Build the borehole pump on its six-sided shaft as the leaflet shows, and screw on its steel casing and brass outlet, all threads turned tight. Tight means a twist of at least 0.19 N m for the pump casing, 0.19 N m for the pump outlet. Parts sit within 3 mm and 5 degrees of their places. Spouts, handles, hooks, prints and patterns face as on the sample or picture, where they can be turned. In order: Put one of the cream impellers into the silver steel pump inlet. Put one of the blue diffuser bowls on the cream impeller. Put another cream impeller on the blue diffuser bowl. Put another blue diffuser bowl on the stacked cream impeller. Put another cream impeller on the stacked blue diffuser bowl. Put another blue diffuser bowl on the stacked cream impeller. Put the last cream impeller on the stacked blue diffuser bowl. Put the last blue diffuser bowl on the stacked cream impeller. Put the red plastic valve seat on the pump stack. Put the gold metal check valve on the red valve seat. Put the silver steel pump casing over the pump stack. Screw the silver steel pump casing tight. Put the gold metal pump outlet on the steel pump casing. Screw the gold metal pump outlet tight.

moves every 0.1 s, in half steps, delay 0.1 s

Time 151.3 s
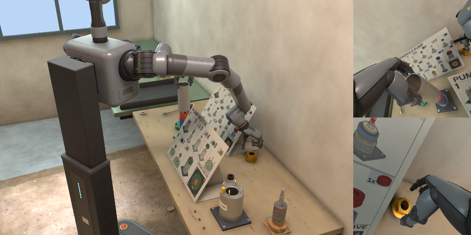C528 R597744630500600500600500497050t517501624i528591625m506544575r487540566e543623589 L510680678500600501417501444057t517490624i527416625m506416625r486457556e410668691

L497520500
L497518500
L499516498t501481498i500509499m499510498
L500512497t501482499i500508500m499509498
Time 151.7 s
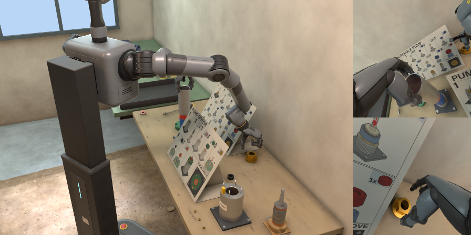C528 R596744630500600500600500497050t517501624i528591625m506544575r487540566e543623589 L510684678501600501417501444057t517490624i527416625m506416625r486457556e408669690

L499506498t501483499i500508500
Li500508499m499509498
Lt501480498i500510499m499510498
Lt501478497i500510499m499511497
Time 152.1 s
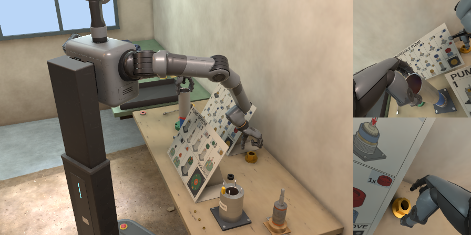C528 R596744630500600500600500497050t517501624i528591625m506544575r487540566e543623589 L510687678501600501417501444057t517491624i527417625m506417625r486457556e407670690

L500498500t501477497i500510499
L500510500i500510499
L499524498i500510499e491502502
L497538500t502478497i500510499e487504500
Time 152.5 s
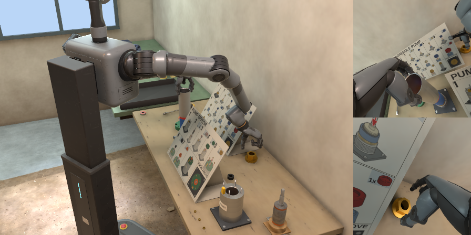C528 R597744630500600500600500497050t517501624i528591625m506544575r487540566e543623589 L510689678501600501417501444057t516490624i527417625m506417624r486457556e406670690

L497546500e486508496
L499550498e486510493
L499550498e488510492
L499548498t502480498i500509500e489510493
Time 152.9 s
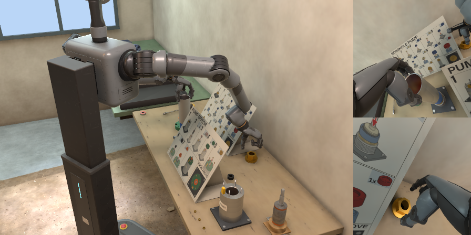C528 R596744630500600500600500497050t517501624i528591625m506544575r487540566e543623589 L510700678501600501417501444057t516490624i527417624m506417624r486457556e403672688

L499548498t502481498i500509500m499510499
L498542501i500509500
L499534498500500500500i500510499m499510498
L499524498t502479497i500510499
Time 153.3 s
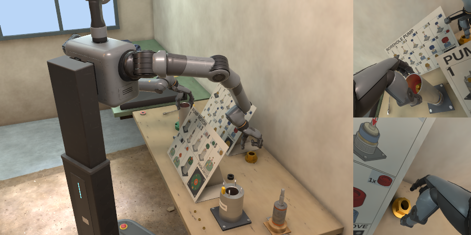C528 R596744630500600500600500497050t517501624i528591625m506544575r487540566e543623589 L510710678501600501417501444057t517490624i527416625m506416625r486457556e401674687

L499516498
L499512498
L499510498t501480498i500510500
L499504498
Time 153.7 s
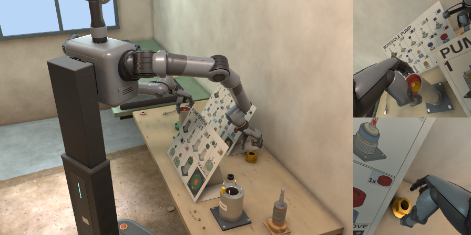C528 R596744630500600500600500497050t517501624i528591625m506544575r487540566e543623589 L510715678501600501417501444057t517490624i527416625m506416625r486457556e401675686

Lt501482498i500510499m499510498
hold
Lt501480498i500511499m499511498
L497500500500502500500
L497500500500516500500t501481498i500510500m499511498
L499498498500536500500
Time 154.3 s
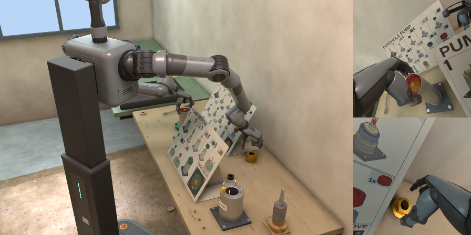C528 R596744630500600500600500497050t517501624i528591625m506544575r487540566e543623589 L510716678501600501416501446057t517490624i527416625m506416625r486457556e400675687

L499500498500564500500e481464552
L499500498500590500500
L497498497500598500500
L499498496500598500500
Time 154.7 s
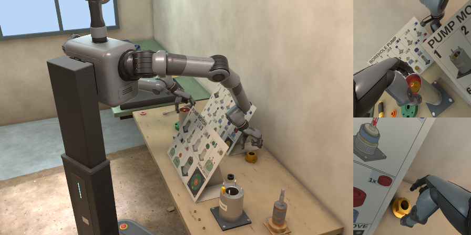C528 R596744630500600500600500497050t517501624i528591625m506544575r487540566e543623589 L510716678501600501400501498057t516490624i527416625m506416625r486457556e398663700

L499500496500594500500
L497500497500590500500t503480498i500510499m499511498
L497500497500588500500
L497500497498588501500
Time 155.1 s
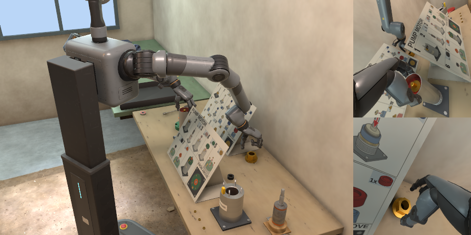C528 R596744630500600500600500497050t517501624i528591625m506544575r487540566e543623589 L510716678502600501422501563057t516490624i527416625m506416624r486457556e408647708

L498500494498592501500
R500498500 L498500494500598500500
L496500493500600500500
L496500493501600502500
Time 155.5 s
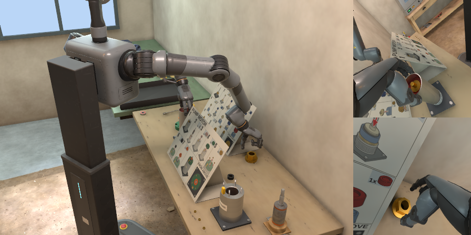C528 R596744630500600500600500497050t517501624i528591625m506544575r487540566e543623589 L510716678502600499483501599057t516491624i527417625m506417624r486457556e426645700

L495500494501578502500
L495498494500538500500
Li500507500m499508499
hold
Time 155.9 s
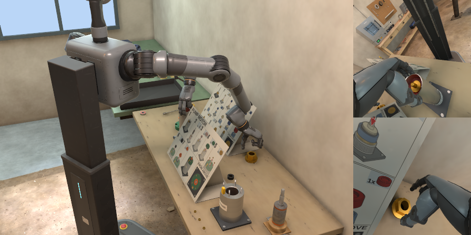C528 R597744630500600500600500497050t517501624i528591625m506544575r487540566e543623589 L510716678501600499527501596057t517492624i527418625m506418624r486457556e436642692

hold
L499504498t501489500i500503500m500504499
L501504502501498502500t501500500i500500499m500501500
L500502500501492502500t500501500i500499500m500499500
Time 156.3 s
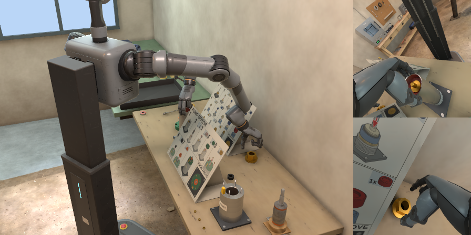C528 R597744630500600500600500497050t517501624i528591625m506544575r487540566e543623589 L510716678501600498528501596058t516492624i527418625m506418625r486457556e436642691

L500502500500482500500t500502500i500499500m500499500
L500502503500446500500t500501500i500498500m500498500e446512547
L500502503500410500500t501502500i500497500m500497500
L497500503500394500500t501506500i501492500m500492500r500501504
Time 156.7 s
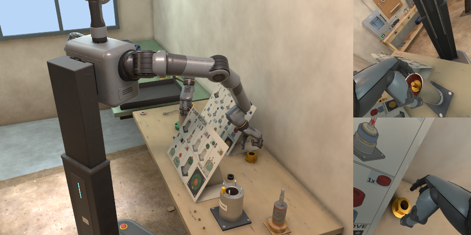C528 R597744630500600500600500497050t517501624i528591625m506544575r487540566e543623589 L510717678501600500498500600063t516495624i527415624m506416625r486457556e426645700

L496498501499392498500t501503500i501493500r500501505e398510555
L496498498499398498500m500495500r500501505
L499500496499408498500r500501506e425530515
L502500496499412498500r500501505e434556492
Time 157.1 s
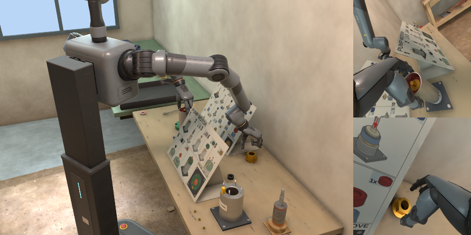C528 R596743630500600500600500497050t517501624i528591625m506544575r487540566e543623589 L509717678501600501435499576074t517499624i528408625m506409625r487459561e410646708

L500498497499414498500r500501504
L499498498499412498500
L499498498500402497500
L502500499502394499500
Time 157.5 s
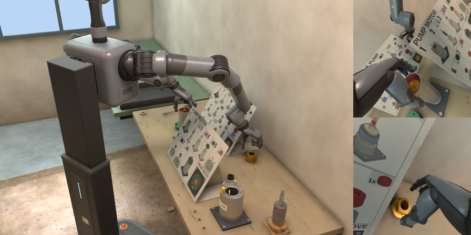C528 R596744630500600500600500497050t517501624i528591625m506544575r487540566e543623589 L509717678500600500401500510074t517499624i528408625m506408625r487460566e398663700

L502500499502390499500
L501500502502390499500
L501500502503390500500e555536421
L501498502503394500500
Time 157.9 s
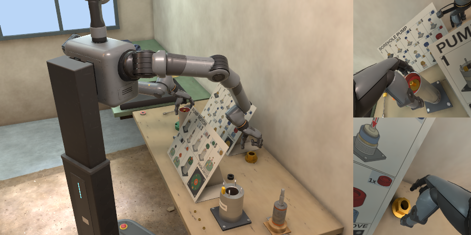C528 R596744630500600500600500497050t517501624i528591625m506544575r487540566e543623589 L509717678500600500418500442074t517499624i528408625m506408625r487460566e401675686

L500494500502420499500e555508444
L497492500500452500500
L498494501500472500500
L498496501500484500500
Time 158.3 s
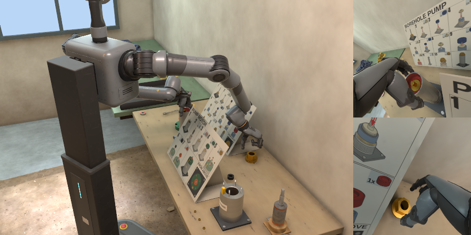C528 R597744630500600500600500497050t517501624i528591625m506544575r487540566e543623589 L509716677500600500467500405074t517499624i528408625m506408625r487460566e413677673

hold
hold
hold
hold
L503500500t500497500i500504500m500503500
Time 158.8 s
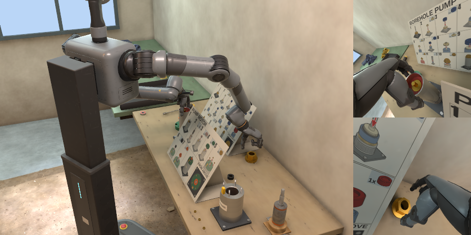C528 R596744630500600500600500497050t517501624i528591625m506544575r487540566e543623589 L509716678500600500472500404074t517499624i528408625m506408625r487460566e414677672

L506500501t500491500i499506500m500508500
L504500499t500495500i499506500m500505500
L502502499500502500500t500495500i499506500m500505500
L500500500500514500500t500496500i500505500m500504500
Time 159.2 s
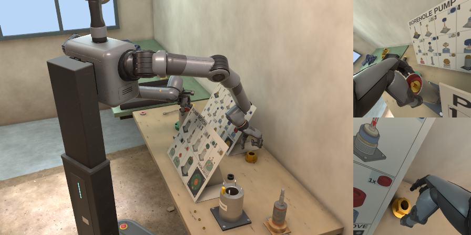C528 R596744630500600500600500497050t517501624i528591625m506544575r487540566e543623589 L510716678500600500471500404061t517493624i527415624m506414625r487460566e414677672

L500500500500530500500t499500500i500501500m500501500
L500500500499558498500t500490500i500505500m500504499r500500499
L500500500499584498500t501479498i499510500m500510498r500500497e442486568
L497498500502596499500t502470495i499514499m500514497
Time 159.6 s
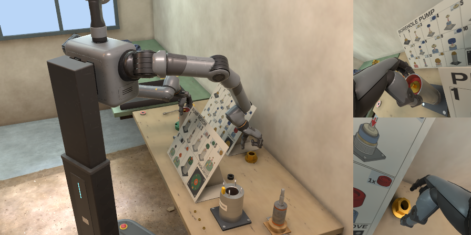C528 R596744630500600500600500497050t517501624i528591625m506544575r487540566e543623589 L510716678500600500435500424058t517491624i527417625m506416624r487460565e406676681

L498498501502598499500r500500497
L501498502500600500500t502471495i499516498m500516497r500500497e465448578
L501498502499600498500t501473496i499515499m500515498r500500497
L501498502499600498500t501476497i499513499m500513498r500500497
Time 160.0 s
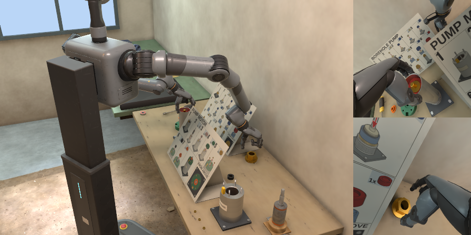C528 R596743630500600500600500497050t517501624i528591625m506544575r487540566e543623589 L510716677500600501400500490057t517490624i527417625m506416625r487460561e398665698

L501498502499598498500t501479497i499511499m500511498r500500497
L503498503500594500500t501482498i499509499m500509498
L503498503500590500500t501485499i500507500m500508499r500499498
L502498506500590500500t501486499m500507499
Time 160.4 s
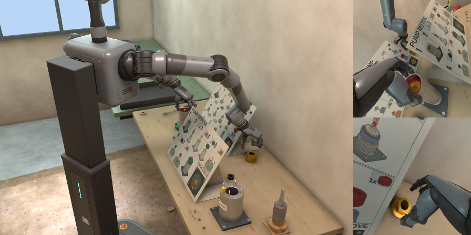C528 R596743630500600500600500497050t517501624i528591625m506544575r487540566e543623589 L510716678500600501419499558058t517491624i527417625m506416625r487460558e406648708

L503498503500592500500t500484499r500499499
L503498503500596500500t499481498i499510499m500509498r500499499
L504498502500598500500t499478498i499511499m500511498r500498499
L504498502500600500500t499478497i499512499
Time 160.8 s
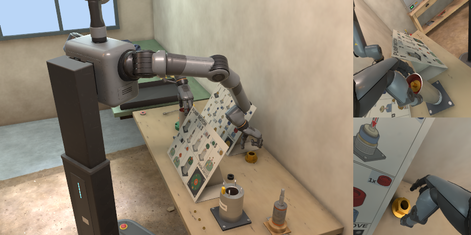C528 R596743630500600500600500497050t517501624i528591625m506544575r487540566e543623589 L510716678500600501469499595057t518490624i527417625m506416625r487458557e418645705

L504500502500598500500
L503498500501570502500t499479498
L503498500501530502500
Lt499480498i499511499m500511498
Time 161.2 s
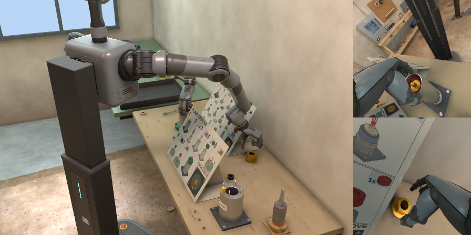C528 R596744630500600500600500497050t517501624i528591625m506544575r487540566e543623589 L510716678500600500527500596057t518490624i527417625m506416625r486457556e436642691

hold
L500500500500500500500
hold
hold
